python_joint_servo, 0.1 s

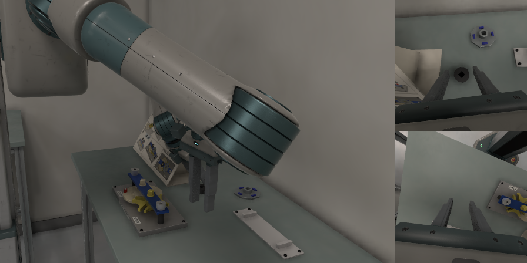R joints 49 60 -80 141 57 -89 67, 352 -270 161, 0 0 -100, -21 98 0, 46. L joints 60 21 -113 111 20 -86 -63, 518 74 46, 53 8 -84, 15 -99 0, 67. Torso joints 934. Base. Camera -20 -1011 592, 41 86 -30, 91 -42 4
right.servo_j([0.850, 1.044, -1.390, 2.454, 0.994, -1.557, 1.164])
right.gripper.move(0.046)
left.servo_j([1.049, 0.370, -1.964, 1.944, 0.343, -1.509, -1.105])
left.gripper.move(0.067)
torso.move(0.934)
base.move(0.000, 0.000, 0.000)

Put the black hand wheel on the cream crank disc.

left.servo_j([1.044, 0.369, -1.966, 1.933, 0.338, -1.501, -1.105])
